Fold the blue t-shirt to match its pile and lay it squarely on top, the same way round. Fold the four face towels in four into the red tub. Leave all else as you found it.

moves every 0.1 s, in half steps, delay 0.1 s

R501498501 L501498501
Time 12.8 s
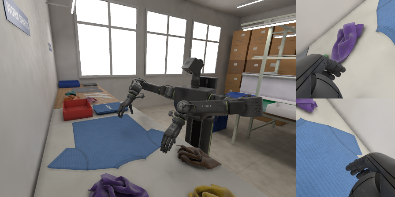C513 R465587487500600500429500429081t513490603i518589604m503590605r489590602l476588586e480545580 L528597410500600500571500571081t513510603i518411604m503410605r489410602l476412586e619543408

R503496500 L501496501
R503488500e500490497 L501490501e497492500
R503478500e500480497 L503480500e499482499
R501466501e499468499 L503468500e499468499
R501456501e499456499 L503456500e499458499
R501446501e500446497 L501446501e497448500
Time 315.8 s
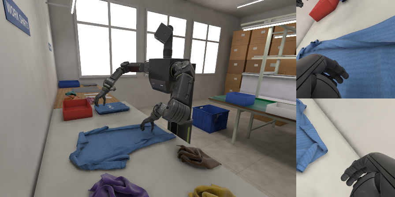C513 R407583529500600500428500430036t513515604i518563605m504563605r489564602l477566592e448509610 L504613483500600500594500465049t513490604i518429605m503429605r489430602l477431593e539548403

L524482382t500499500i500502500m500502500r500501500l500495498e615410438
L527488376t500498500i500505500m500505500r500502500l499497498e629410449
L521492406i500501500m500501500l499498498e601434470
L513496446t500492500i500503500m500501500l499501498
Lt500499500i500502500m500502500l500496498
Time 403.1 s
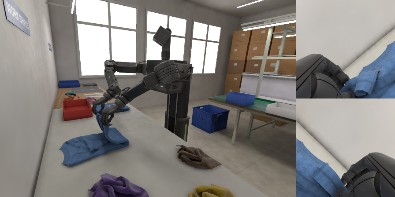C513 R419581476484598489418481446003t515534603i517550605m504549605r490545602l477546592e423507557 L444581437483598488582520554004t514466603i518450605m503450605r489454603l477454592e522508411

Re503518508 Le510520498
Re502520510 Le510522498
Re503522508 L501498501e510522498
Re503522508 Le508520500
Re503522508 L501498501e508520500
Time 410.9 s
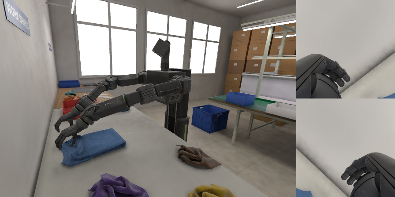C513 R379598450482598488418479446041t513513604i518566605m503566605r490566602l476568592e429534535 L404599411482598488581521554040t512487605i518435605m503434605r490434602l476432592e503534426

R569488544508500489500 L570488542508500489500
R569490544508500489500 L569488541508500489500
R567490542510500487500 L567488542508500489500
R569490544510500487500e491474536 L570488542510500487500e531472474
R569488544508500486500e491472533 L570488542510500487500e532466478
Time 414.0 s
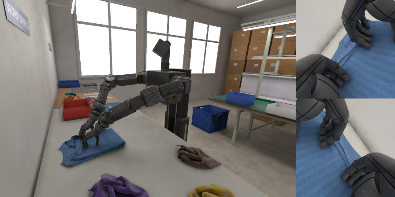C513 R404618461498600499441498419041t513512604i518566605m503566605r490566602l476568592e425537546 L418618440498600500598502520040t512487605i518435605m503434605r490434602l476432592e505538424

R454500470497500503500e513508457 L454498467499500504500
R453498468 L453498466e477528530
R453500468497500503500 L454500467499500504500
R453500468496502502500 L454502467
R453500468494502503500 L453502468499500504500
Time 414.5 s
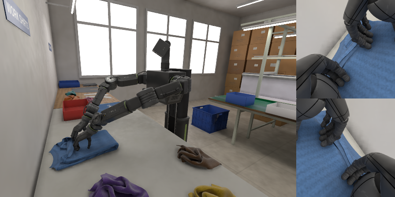C513 R394618455498600498441497420041t513512604i518566605m503566605r490566602l476568592e428539538 L408618433496600500598504520040t512487605i518435605m503434605r490434602l476432592e501542430

R454502470 L453502471
R458502474496500504500 L458500474497500506500
R467500479496500504500 L470500479
R477488486t500501500 L481490485497498506500
R486476492497500503500 L490478490
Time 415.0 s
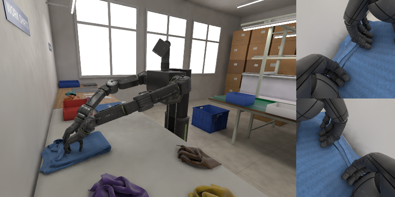C513 R386618449496600495441493420041t513512604i518566605m503566605r490566602l476568592e432544531 L400618428494600499598507520040t512487605i518435605m503434605r490434602l476432592e496549439

R493462496497500503500 L496464496499500504500
R499454499497502503500 L500454497499498504500
R503452503499508501500e492462503 L507452498500492503500
R509456505500516500500 L513454498500484500500
R512460511500522500500 L523460497501478499500
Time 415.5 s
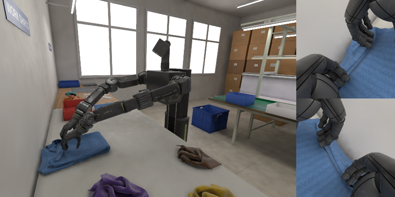C513 R385610448495600494438492422040t513513604i518566605m503566605r490566602l476568592e431539532 L399611426491600498597509524040t512487605i518435605m503434605r490434602l476432592e497543435

R516464515501524499500 L531464494501474499500
R522466521501524499500 L542468491501472499500
R527468526501524499500 L551468488501472499500
R533470532501524499500 L562470485501472499500
R536472535501524499500 L570470482503472497500
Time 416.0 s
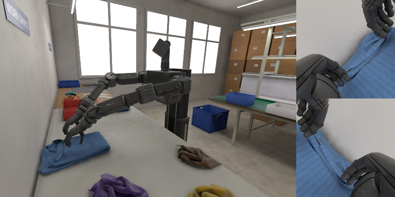C513 R389604452494600495425493434040t513513604i518566605m503566605r490566602l476568592e428530536 L407604424493600498591508541040t512487605i518435605m503434605r490434602l476432592e502534427

R540476539501524499500 L579476481501474496500
R542480540503524497500e493470521 L580480480501474496500
R532486530e497474511 L561486486
R519490518501510499500e500484503
Re500500500
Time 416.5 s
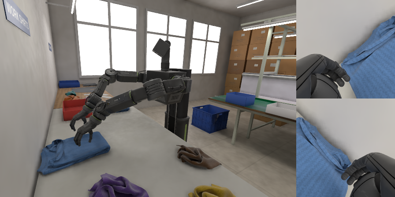C513 R395600459495600497417494445040t513513604i518566605m503566605r490566602l476568592e427523541 L420600421495600497584506555040t512487605i518435605m503434605r490434602l476432592e510528419

hold
R501500501
hold
hold
R493516493501500499500 L490514499
R484534485 L479532496501498499500
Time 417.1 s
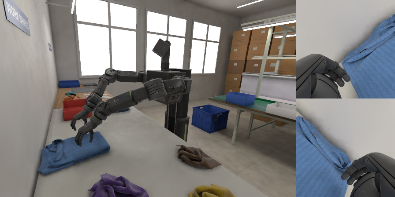C513 R395600459495600497416495445040t513513604i518566605m503566605r490566602l476568592e427524541 L420601420495600497583505555040t512487605i518435605m503434605r490434602l476432592e510528419

R477548481503500497500 L470548494503498497500
R477550481 L472552492
R483548486503500497500e515544464 L477550495503500497500
R490546490e516536471 L486546497
R496542496500500497500 L493542499
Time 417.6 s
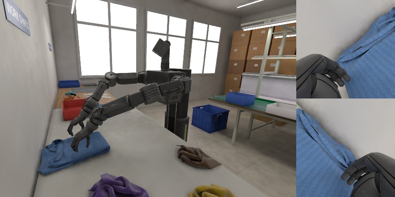C513 R391610455497600499416497445040t513513604i518566605m503566605r490566602l476568592e429532534 L414610419497600499583502556040t512487605i518435605m503434605r490434602l476432592e504537425

R499542499500500497500 L500540500
R501540501e508544491 L501540501499500501500
R504536504501500499500e506546494 L504536504497500503500
R519524515e497524509 L520526514
R534512525 L537512525
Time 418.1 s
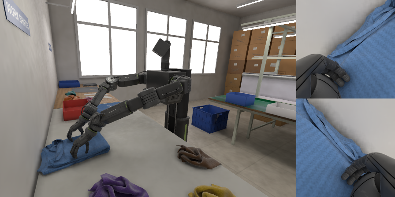C513 R391618455499600500416499445040t513513604i518566605m503566605r490566602l476568592e430539533 L414618419497600499583503555040t512487605i518435605m503434605r490434602l476432592e503542427

R549502533 L550502531
R556500537i500499500 L556498537t500500499
R557500538 L556498537
R556500537m500499500 L556500537e526490475
R556500537 L556500537e524488478
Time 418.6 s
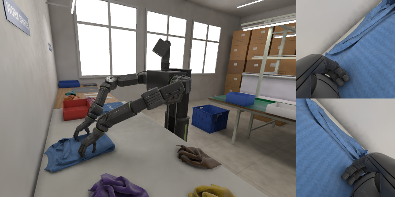C513 R400619461499600500416499445040t513513604i518566605m503566605r490566602l476568592e427537540 L423619425496600498583504555040t513486604i518435605m503434605r490434602l476432592e510539420

R556500537 L556500537e521488481
R556500537 L556498537
R556500537e493490521 L556498537t500501501
R556500537i500499500 L556500537
R556500537 L556500537
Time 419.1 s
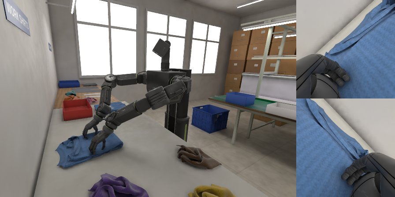C513 R411619468499600500416499445040t513513604i518566605m503566605r490566602l476568592e425535546 L434619433496600498583504555040t512487604i518435605m503434605r490434602l476432592e515537416

R556500537 L556500537
R556500537 L555500538
R556500537 L555500538
R556500537e496500516 L555500538t500500499e514500491
R556500537e497498511 L555500536
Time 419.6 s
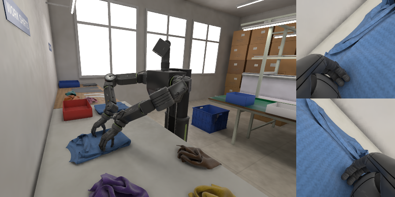C513 R423619476499600500416499445040t513513604i518566605m503566605r490566602l476568592e424535551 L447619441496600498583504555040t513487605i518435605m503434605r490434602l476432592e519538413

R552500536 L552498533
R537500525 L539500526t500501500
R522500515m501500500
L509500505
hold
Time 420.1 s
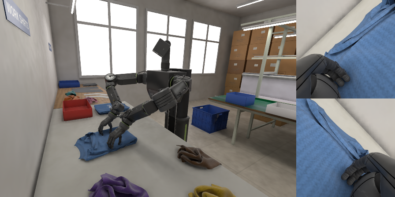C513 R430619481499600500416499445040t513513604i518566605m504566605r490566602l476568592e424535553 L453619445496600498583504555040t513487604i518435605m503434605r490434602l476432592e521538412

hold
L501498501
Rm499500500
hold
R501500499 Lt500500501m500501500
Ri499499500 L500500500m500501499
hold
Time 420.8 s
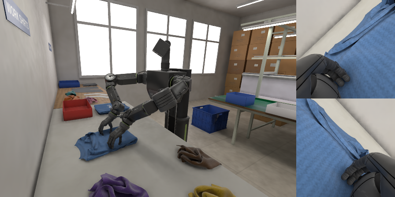C513 R430619481499600500416499445040t513513604i518565605m503566605r490566602l476568592e424535553 L453619445497600498583504555040t513487605i518435605m503434605r490434602l476432592e521538412

R501500501
hold
Lm500500501
Ri501500500
R501490499499498501500t500503500i501498500m500499500r500495500l500495500
R500472494497498506500t501510499i500494500m500497500r500494500l500493500 Lt500501499
R498460490495496509500t501517497i500491499m500495499r500494500
R497458486492494511500t501519496i500489498m500494499r500495500l501496500 Lm500499500
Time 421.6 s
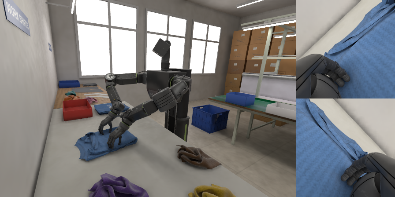C513 R430616480497600499417497444028t513522603i517560605m503563605r490561602l476562592e424534553 L453619445497600498583504555040t513487604i518435605m503435605r490434602l476432592e521538412

R495468476490494513500t501515496i500491498m500493499r500495500l501496500
R494482466489492514500t501510497i500493498m500494499r500495500l500495500
R490492452489492514500t499490504i500502502m500498501r500498500l500497500e506504467
R489498442489492514500t499489504i500504502m500502501r500496500l500496500
R489500442489492514500t499496502i500501501m500500501r500498500l500498500
